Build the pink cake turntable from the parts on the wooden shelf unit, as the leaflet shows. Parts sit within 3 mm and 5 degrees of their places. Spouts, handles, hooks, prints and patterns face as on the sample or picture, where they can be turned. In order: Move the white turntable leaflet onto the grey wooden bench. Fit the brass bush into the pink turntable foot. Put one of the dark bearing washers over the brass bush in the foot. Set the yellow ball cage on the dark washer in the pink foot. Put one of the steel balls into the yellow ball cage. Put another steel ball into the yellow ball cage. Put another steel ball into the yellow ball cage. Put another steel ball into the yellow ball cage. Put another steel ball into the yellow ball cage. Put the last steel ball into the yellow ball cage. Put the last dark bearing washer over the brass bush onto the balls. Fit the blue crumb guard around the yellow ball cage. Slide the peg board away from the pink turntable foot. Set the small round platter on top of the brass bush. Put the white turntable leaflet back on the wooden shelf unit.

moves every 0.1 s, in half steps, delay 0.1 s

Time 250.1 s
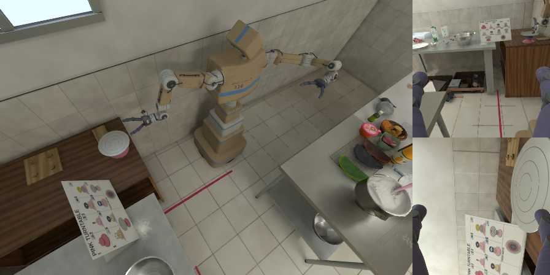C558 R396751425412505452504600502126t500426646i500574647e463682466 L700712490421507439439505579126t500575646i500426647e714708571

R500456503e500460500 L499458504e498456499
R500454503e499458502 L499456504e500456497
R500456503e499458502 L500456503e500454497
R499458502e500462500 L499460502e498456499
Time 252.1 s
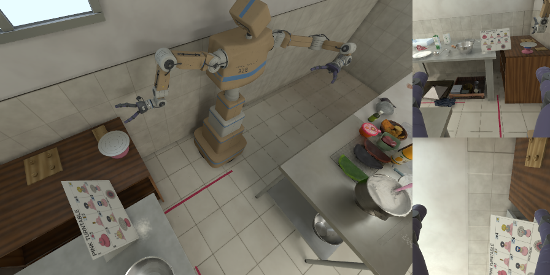C558 R396721425413507452506600504126t500426646i500573647e463652465 L700681491421507439439505579126t500575646i500426647e713676571

R472528504516496477500
R465534506518496471500t500510499i500490499
R464538505520496468500t500506499i500490499
R464538505523496467500t500505500i500489500
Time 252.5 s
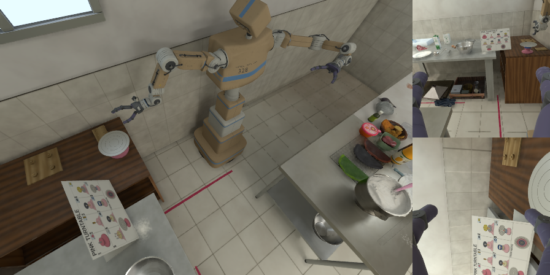C558 R389729426417530452525596516101t500441646i500558647e465650463 L700681490421507439439505579126t500575646i500426647e713676571

R464538505523494467500t500505500i500488500
R465538503521494466500t500506500i500487500
R468536498520496468500t500507500i500489500
R474534495520496468500t500508500i500495500
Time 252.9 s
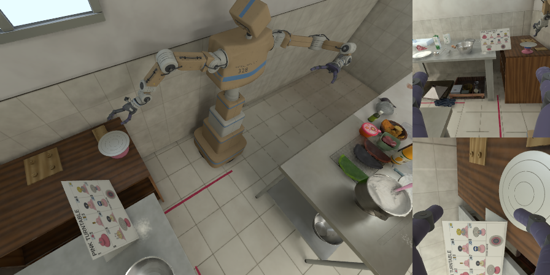C558 R382738425429555456545584532079t500448646i500544646e464653462 L700681491421507439439505579126t500575646i500426647e713676571

R487528487520496468500t500508500i500496500
R503520477523496467500t500508500
R532502462520496470500t500499500i500493500
R556484447517496475500t500511499i500477496
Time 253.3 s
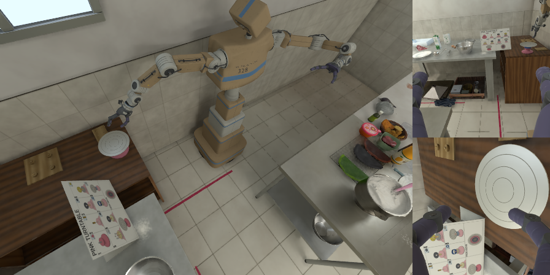C558 R383744420445575464561566545067t500456646i500540647e464656461 L700681490421507439439505579126t500575646i500426647e713676571

R573472438513498480500t500504500i500494500
R584466434511498483500t500503500i500506501
R583466435509498485500
R583466435509496485500
